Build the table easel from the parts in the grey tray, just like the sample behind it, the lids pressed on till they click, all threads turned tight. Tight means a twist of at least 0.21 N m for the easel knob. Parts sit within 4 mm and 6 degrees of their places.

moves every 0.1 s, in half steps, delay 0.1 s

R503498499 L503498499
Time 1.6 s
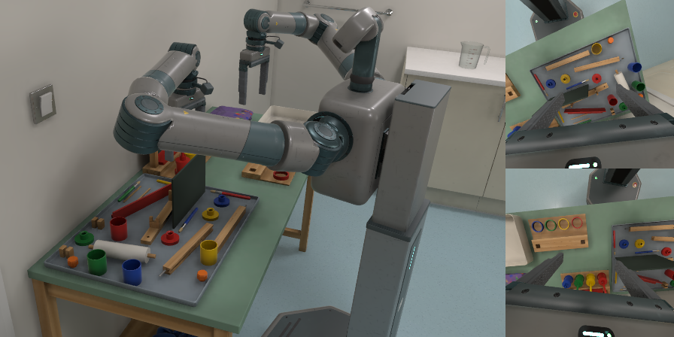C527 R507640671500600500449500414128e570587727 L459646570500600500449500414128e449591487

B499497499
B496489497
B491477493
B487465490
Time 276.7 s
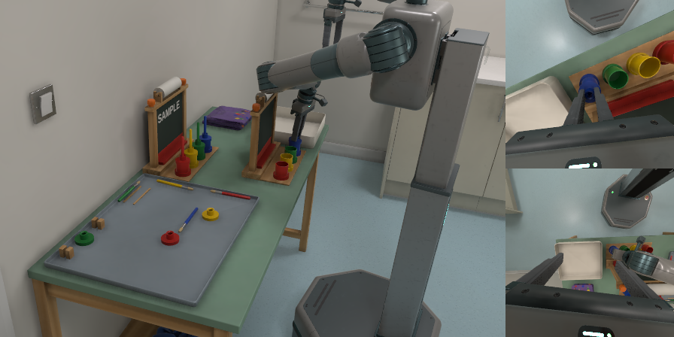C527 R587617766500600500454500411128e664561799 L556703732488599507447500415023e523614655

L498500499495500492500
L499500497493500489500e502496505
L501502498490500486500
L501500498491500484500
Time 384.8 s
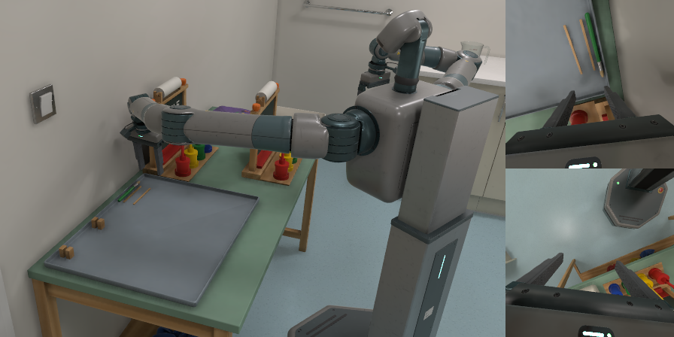C527 R625666716500600501423500436128e709611717 L419707652507598516410500543070e457626569

hold
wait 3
L503514499e503504510
L503532497
L503550497
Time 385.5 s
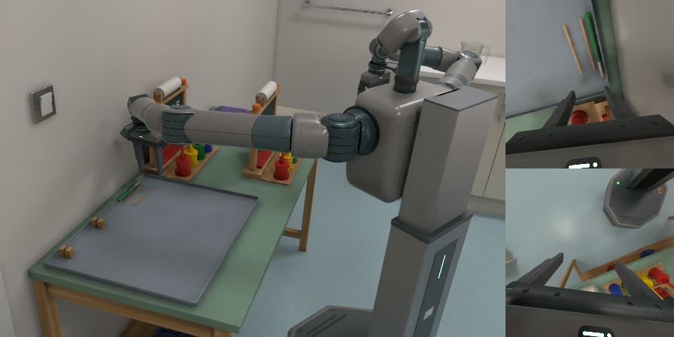C527 R625666716500600501423500436128e709611717 L419708653507598516410500543070e457626569

L503556497
L501550498
L501538498
L501522498
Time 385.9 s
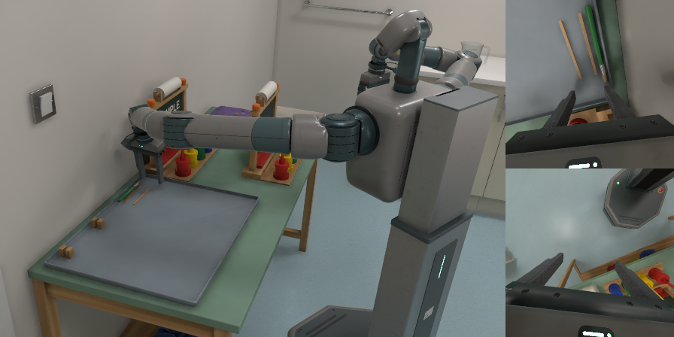C527 R625666716500600501423500436128e709611717 L419717652508599515410500543070e458630571

hold
hold
hold
L498498489
L495498479
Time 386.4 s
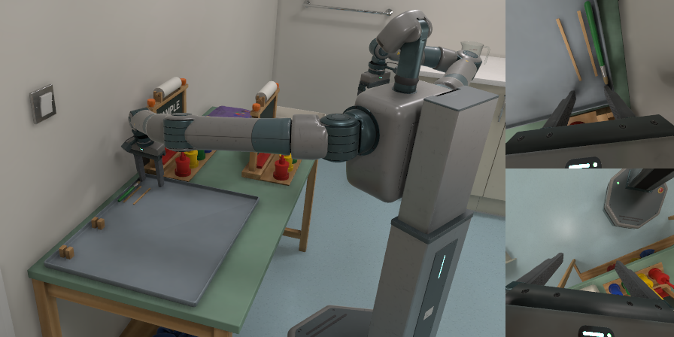C527 R625666716500600501423500436128e709611717 L419719652507598516410500543070e458632571

L491498471
L489498471
L488498470
L489498471
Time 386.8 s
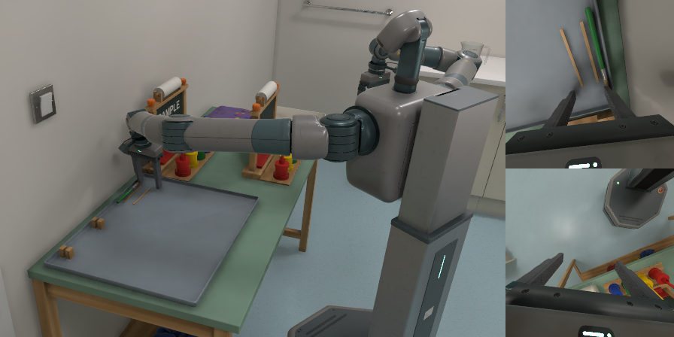C527 R625666716500600501423500436128e709611717 L417719648507598516410500543070e457632568

L489498471
L490498469e497494486
L492498469
L493498472
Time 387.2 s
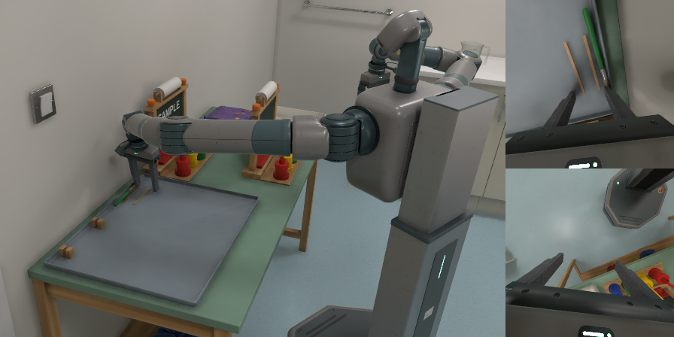C527 R625666716500600501423500436128e709611717 L416719643507598516410500543070e456631564

L495498479
hold
hold
hold
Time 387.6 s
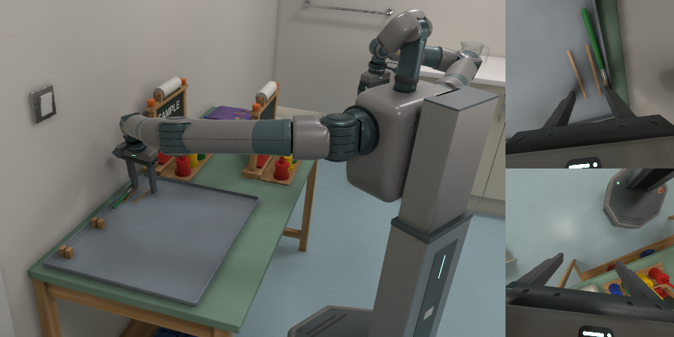C527 R625666716500600501423500436128e709611717 L415719640507598516410500543070e456630561

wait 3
L499498491
L494498481
L491498471
L491498467
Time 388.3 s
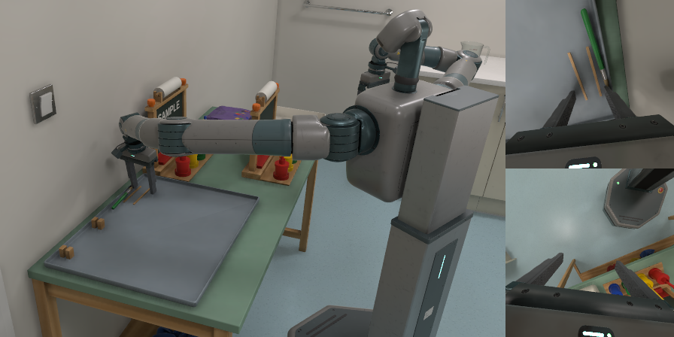C527 R625666716500600501423500436128e709611717 L414719639507599516410500543070e456630561

L491498467
L491498467
L491498467
L491498467
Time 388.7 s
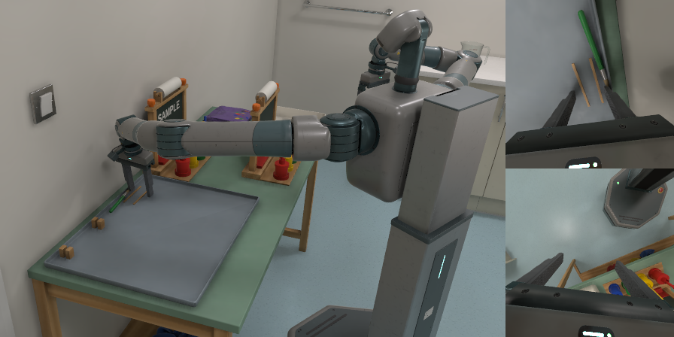C527 R625666716500600501423500436128e709611717 L412719633507598516410500543070e456630556

L491498467
L491498467
L491498467
L493498468
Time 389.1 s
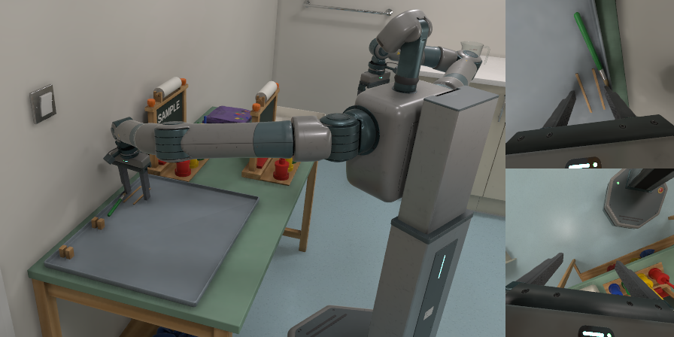C527 R625666716500600501423500436128e709611717 L410719628507598516410500543070e455630552

L493498468
L491498467
L490498469
L489498471
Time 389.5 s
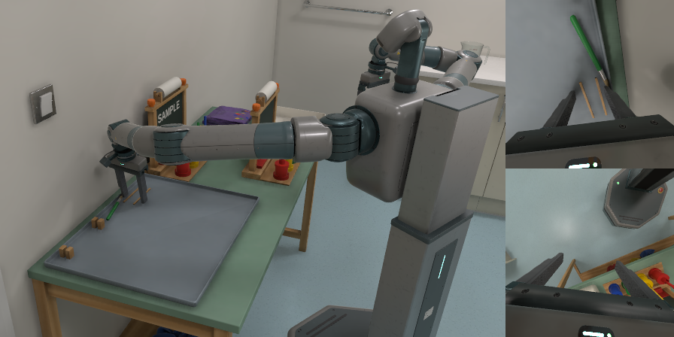C527 R625666716500600501423500436128e709611717 L409719623507598516410500543070e455630548

L493498478
hold
L501496496
hold
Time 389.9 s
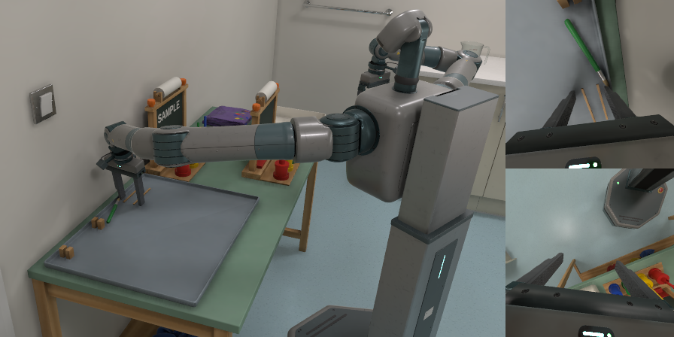C527 R625666716500600501423500436128e709611717 L408719619507598516410500543070e455630545

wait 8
L503482499
L501466498500494500500e497482501
L498452493501476496500e496474494
L496452488501452492500
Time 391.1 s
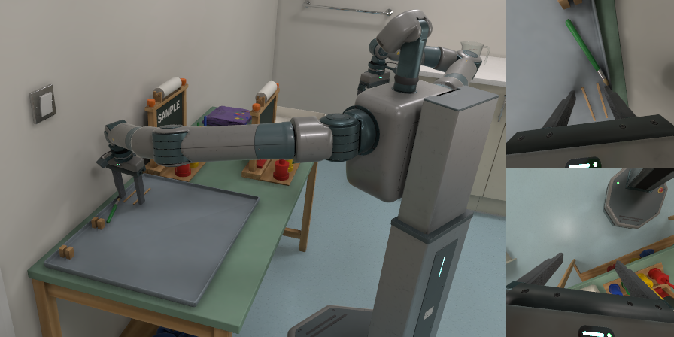C527 R625666716500600501423500436128e709611717 L408717619507598516410500543070e455629545

L494462481502430488500
L491474478504416484500
L489482477502408482500
L489486477503406480500
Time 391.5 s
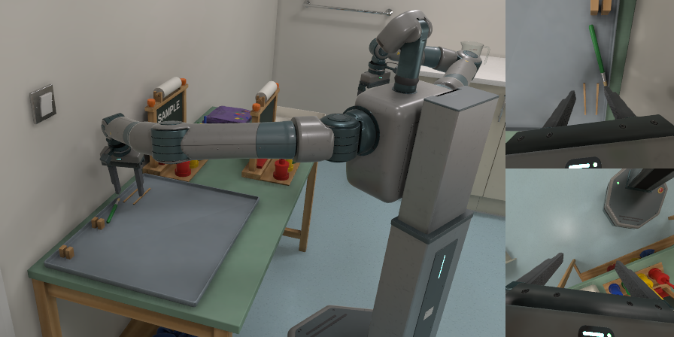C527 R625666716500600501423500436128e709611717 L407710617507598519401505510070e455626540

L491486478503406480500e501494473
L492488476504406478460e502492471
L492486476504406476460e505490468
L490486475504406476465e505494468
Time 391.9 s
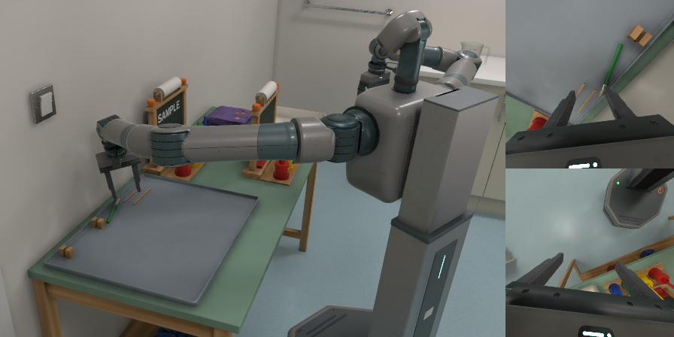C527 R625666716500600501423500436128e709611717 L405708613506597525412517456062e456625534

L490486475505406474500e505496468
L490488475506406472500e505496470
L489486477505408470500
L491486478505408470500
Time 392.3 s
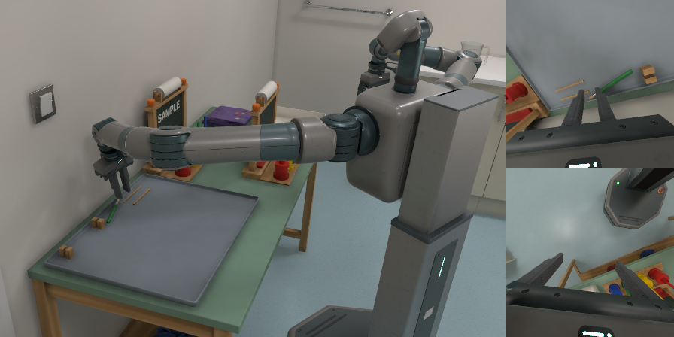C527 R625666716500600501423500436128e709611717 L403707609505595531451529418027e457624528

L492488476505408468500
L492486476505408468500
L490486475506410466500
L489486477506410466500e504494478
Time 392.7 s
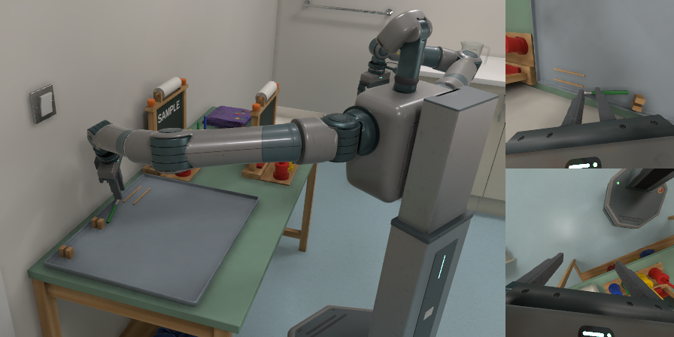C527 R625666716500600501423500436128e709611717 L401705605504593536507536407027e458623522

L489486477507410464500e506492477
L489486477507412462500e506492479
L491484478508412460500
L490486475508412460500
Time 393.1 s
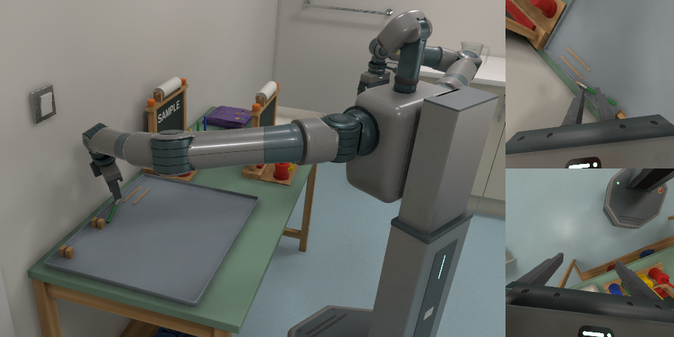C527 R625666716500600501423500436128e709611717 L399702602502591542559532426027e459622518

L490486475509412458500
L491488478509414458500
L491498478508422460500
L494508481506434466500
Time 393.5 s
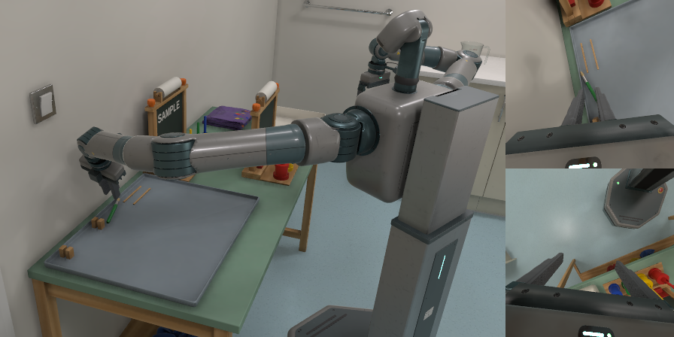C527 R625666716500600501423500436128e709611717 L397701598501588547593516468027e461622513

L496522488504456476500
L498530493
L501524498501492496500
L501514498
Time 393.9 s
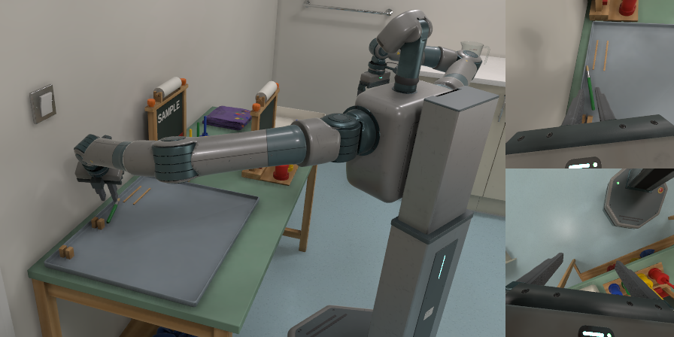C527 R625666716500600501423500436128e709611717 L396704595500586550600501498027e461624511

hold
L503498499500500500500
hold
hold
hold
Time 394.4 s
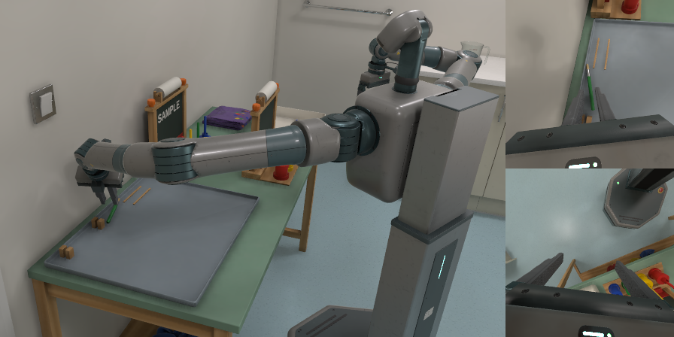C527 R625666716500600501423500436128e709611717 L396706595500586550600500500027e461624511

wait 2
L503508499
L503522499
L503544499e493510519
L503558499498500499500
L503556499
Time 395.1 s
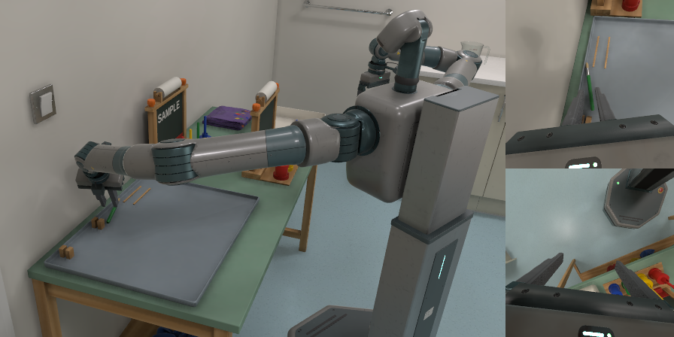C527 R625666716500600501423500436128e709611717 L396709595500586550600500499027e461625512

L501544496
L501526496
hold
hold
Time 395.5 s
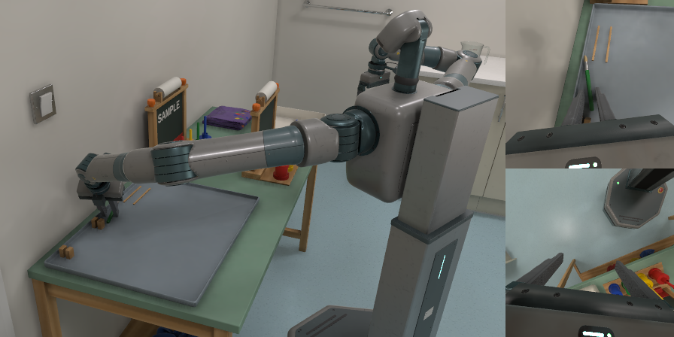C527 R625666716500600501423500436128e709611717 L396718595501587550600500499027e460628515

hold
L502496501500502500492
hold
hold
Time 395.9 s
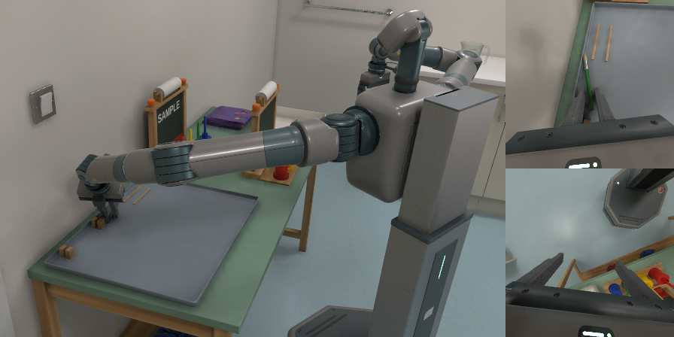C527 R625666716500600501423500436128e709611717 L396718595501587550600500499019e460628515

L503498499500500500492
hold
L503498499500498500496
hold
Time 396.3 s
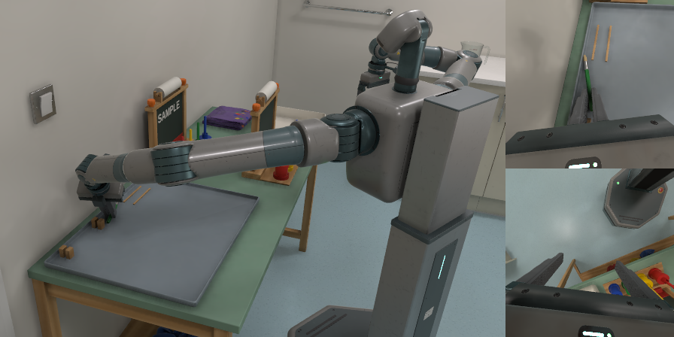C527 R625666716500600501423500436128e709611717 L396718595501587550600500499010e460628516

L503498499500500500496
hold
hold
hold
L500480500
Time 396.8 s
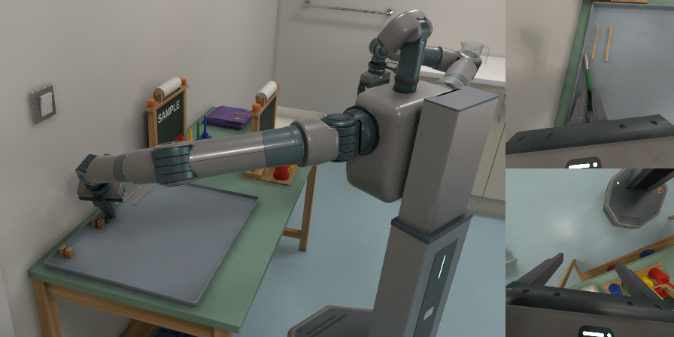C527 R625666716500600501423500436128e709611717 L396718595501587550600500499010e460628516

L504460501
L515430505497506501500
L534412512494516504500
L568410529487534508500
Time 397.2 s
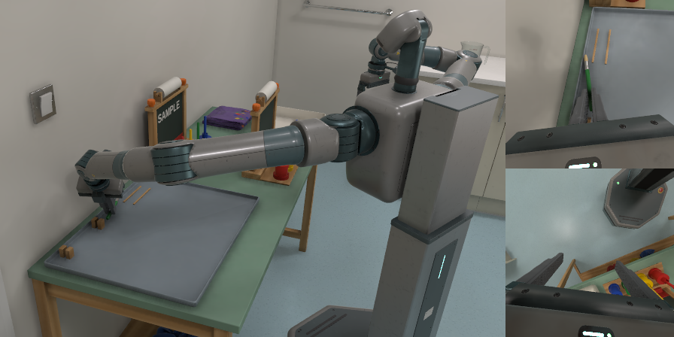C527 R625666716500600501423500436128e709611717 L396713595501587549600500498010e461626514

Re497498501 L601420543481550510500e499460504
L631432556477564511500e492464521
L642436560476572513500e490460533
L648436562476574513500
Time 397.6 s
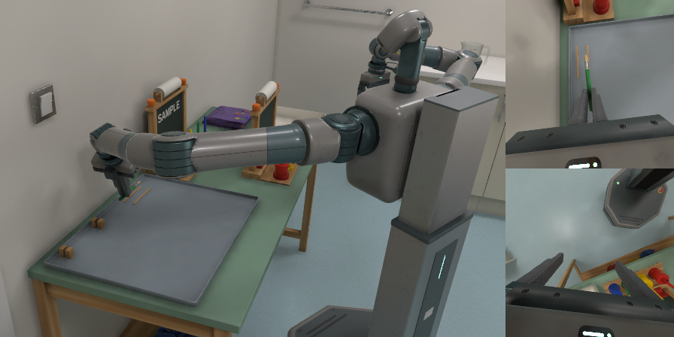C527 R625666716500600501423500436128e709611717 L410700602507591540596504474010e461620512

L648434562477576515500
L646434561479574518500
L643434563480574520500
L643434565481572523500e486452584
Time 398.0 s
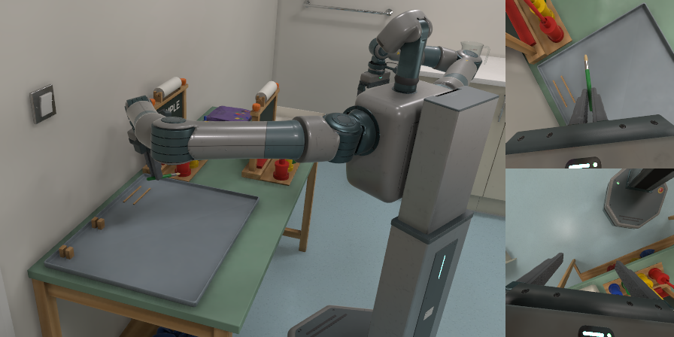C527 R625666716500600501423500436128e709611717 L434689613512597523576506435010e459614519

L642434566482570525500e489442594
L640434566485568529500e494436604
L637434567487566529500e499436614
L636434566491566531500e507434622
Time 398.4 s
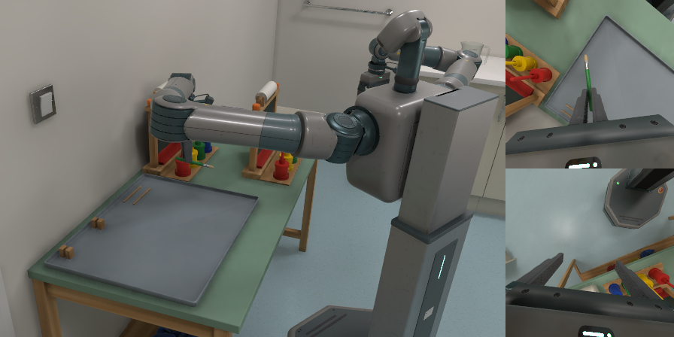C527 R625666716500600501423500436128e709611717 L458678624503600509542507410010e457605534

L634432570495564532500e515432629
L635432573498562533500e526424633
L635432574500560534500
L635432574504560536500
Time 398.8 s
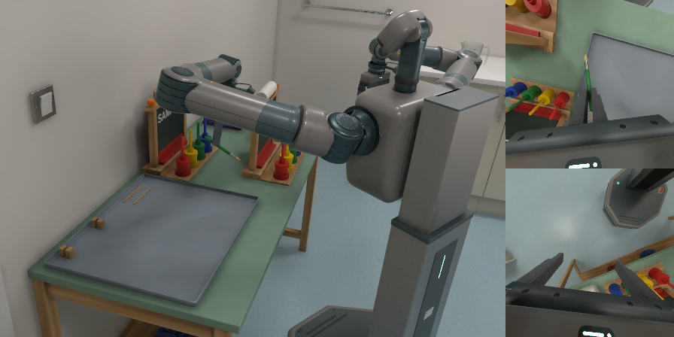C527 R625666716500600501423500436128e709611717 L480667637486599506504506400010e459593554

L634432576505558538500
L632436582509558539500e577420645
L630442592511556540500e591424648
L625456607515556540500e602442648
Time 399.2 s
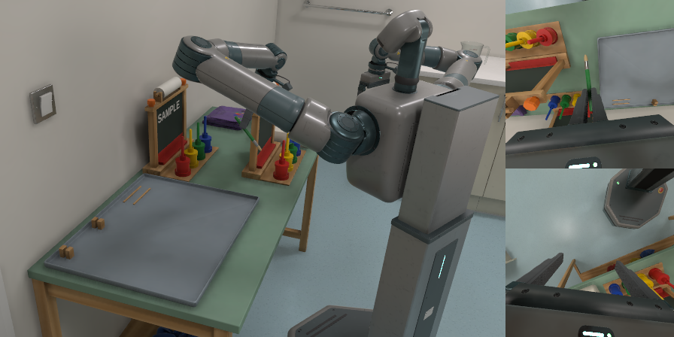C527 R625666716500600501423500436128e709611717 L503655651468593516469505405010e468579579

L618470621518554538500e604460642
L608486635523552536500e601482632
L603496644526550533500e598498623
L600500647531546531500e593514613
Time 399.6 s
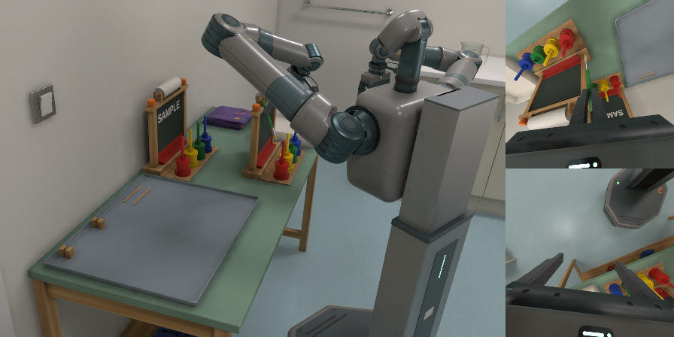C527 R625667716500600501423500436128e709611717 L523650671455582536440501420010e485570603

L600502647534546529500e588524604
L597506642535542526500e582536596
L591516631534540523500e574542584
L571534602527530518500
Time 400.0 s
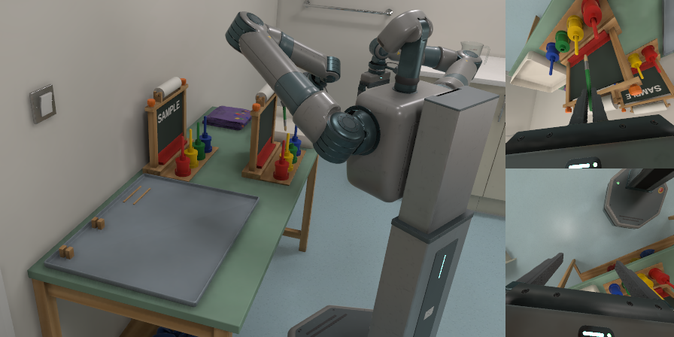C527 R625666716500600501423500436128e709611717 L540650697454565561421501439010e501572622

L550552573521522514500
L527570542514512507500
L511580521508508503500e514568537
L502576505504504501500
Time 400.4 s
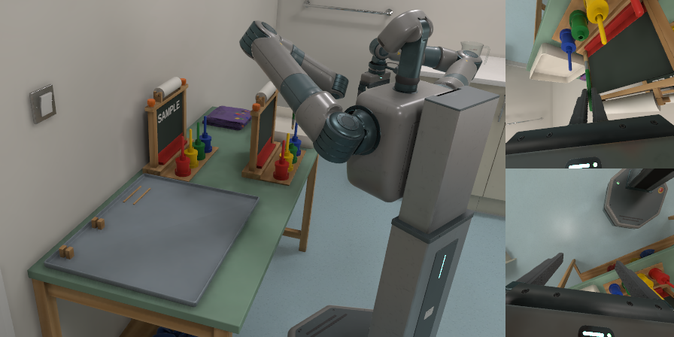C527 R625666716500600501423500436128e709611717 L550658712458552575412500452010e510581634

L500562500
L499540497
L499522497
L499508497
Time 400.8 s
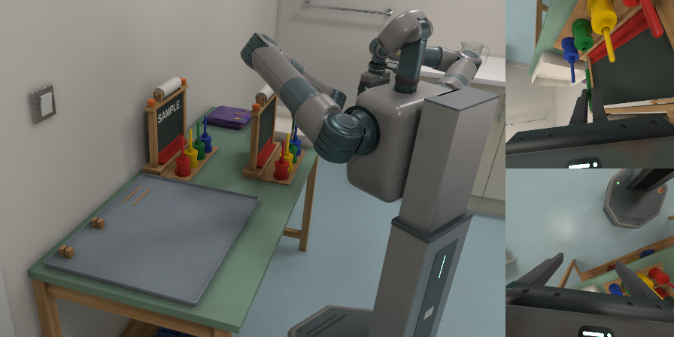C527 R625666716500600501423500436128e709611717 L551670713459550577412500453010e511590638

L499504496
hold
hold
L499498497
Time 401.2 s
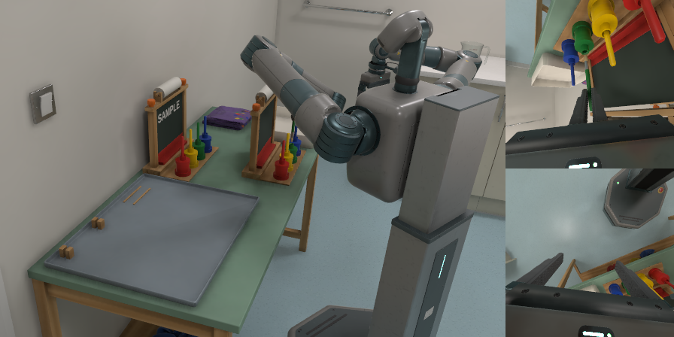C527 R625666716500600501423500436128e709611717 L551671713459550576412500453010e511592638

hold
hold
hold
hold
L499498496
hold
hold
hold
L499498497
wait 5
L499504496
L501510496502498501500
L501516496
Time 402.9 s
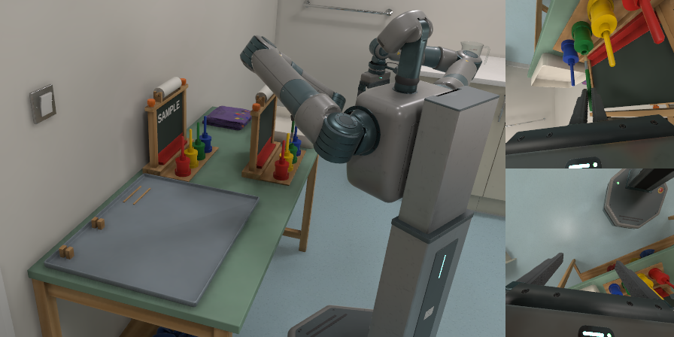C527 R625666716500600501423500436128e709611717 L550671713459550576412500453010e510592638

L501520498e507514509
L499532497e505522510
L499546497e506534513
L499564496e505554517
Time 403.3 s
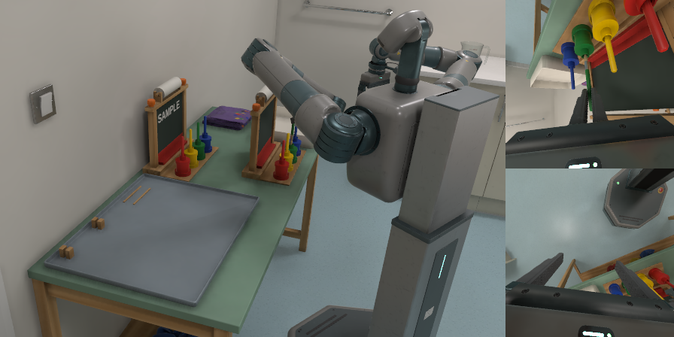C527 R625666716500600501423500436128e709611717 L550675713459549576412500452010e511594639

L499572497e507560517
L501564498e507554515
L501546498e505538510
L501530496e504526506
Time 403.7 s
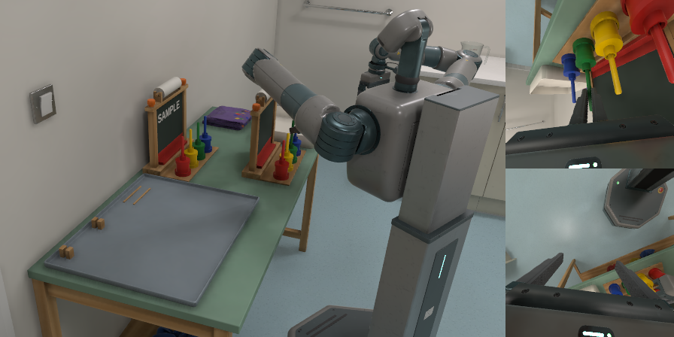C527 R625666716500600501423500436128e709610717 L550687713459549576412500452010e512603642

L499522496e505520504
hold
L499504497
hold
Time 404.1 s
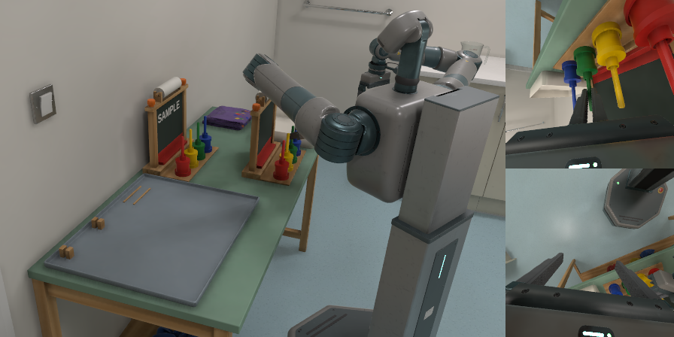C527 R625667716500600501423500436128e709611717 L550691713459549576412500452010e513607643

hold
L501498498500500500517
hold
hold
hold
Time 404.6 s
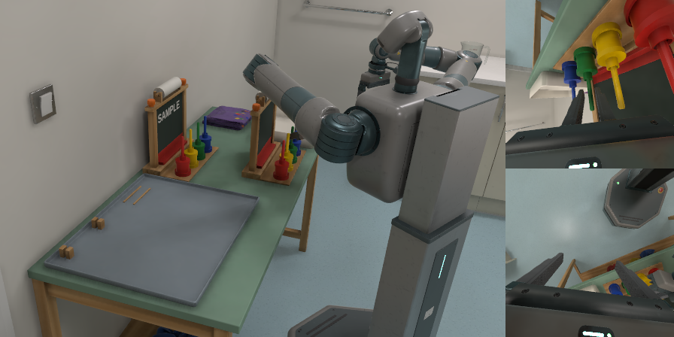C527 R625666716500600501423500436128e709611717 L550692713459550576412500452027e513607643

L503494491
L508488479
L518472462
L527456444e504474499
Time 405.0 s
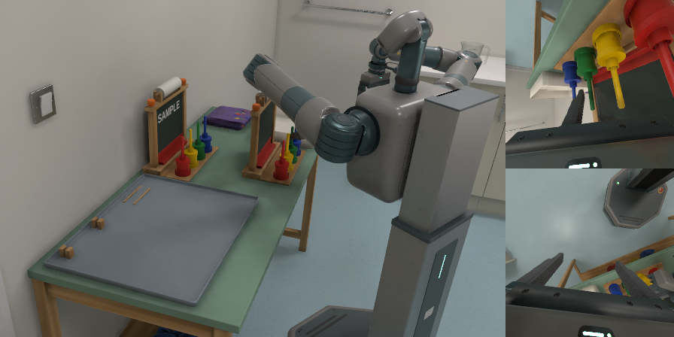C527 R625666716500600500423500436128e709611717 L551691712459550576412500452027e513607643

L531430439e508454496
L525406448e504432489
L517384466e499414478
L508374484e492408469
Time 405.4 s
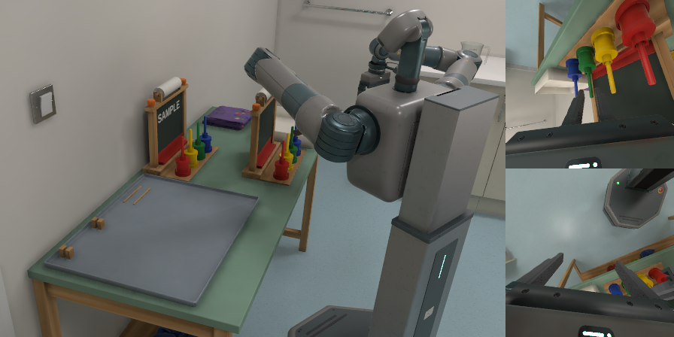C527 R625666716500600500423500436128e709611717 L556681703459550576412500453027e514600642

L503386492500500500540e488418468
L499414497500500500540e491440473
L499446497502500501540e495464483
L499474497502500501510
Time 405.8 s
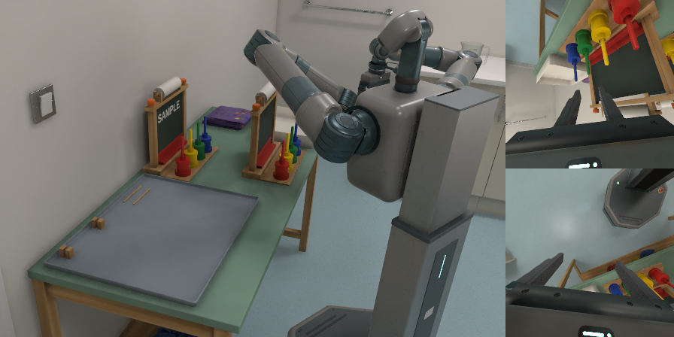C527 R625666716500600500423500436128e709611717 L557662701459550576412500453060e513586637

hold
hold
hold
hold
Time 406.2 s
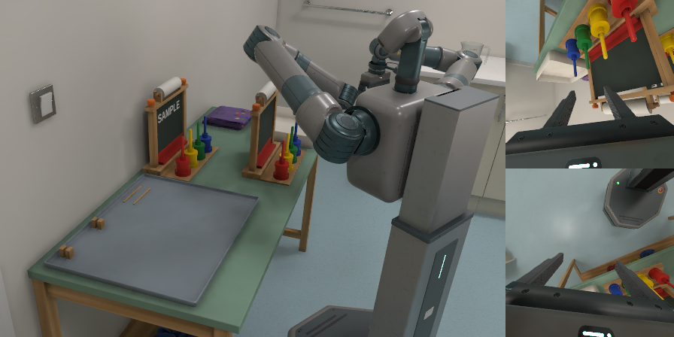C527 R625666716500600500423500436128e709611717 L557659702459549577412500453070e512583636

hold
hold
hold
hold
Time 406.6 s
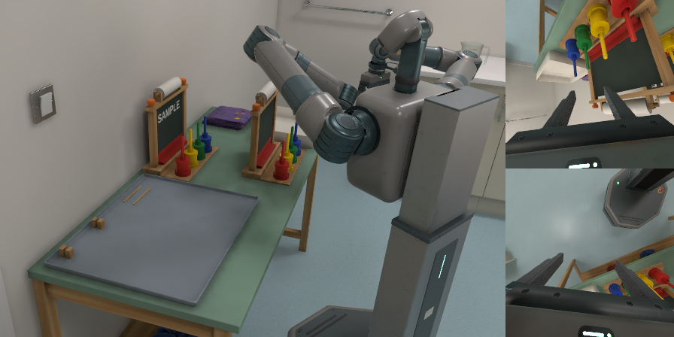C527 R625666716500600501423500436128e709611717 L557659702459549577412500453070e512583636

hold
hold
hold
hold
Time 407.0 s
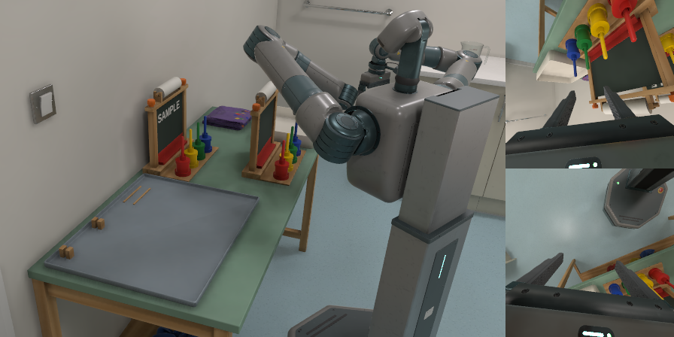C527 R625666716500600501423500436128e709611717 L557659702459549577412500453070e512583636

done
